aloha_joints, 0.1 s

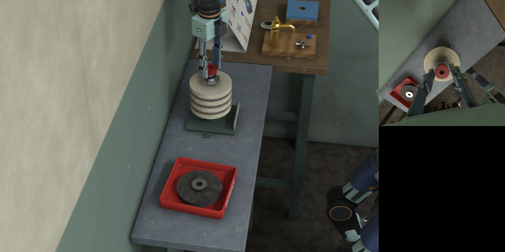R joints 34 41 40 72 -25 76 -138, 599 -112 1059, 0 0 -100, -60 -80 0, 47. Torso joints 363. Base. Camera 530 1445 2164, 7 -76 -65, -100 -6 -3
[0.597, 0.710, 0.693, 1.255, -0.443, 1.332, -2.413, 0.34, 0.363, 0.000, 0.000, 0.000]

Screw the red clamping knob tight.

[0.586, 0.707, 0.674, 1.252, -0.430, 1.330, -2.349, 0.19, 0.363, 0.000, 0.000, 0.000]
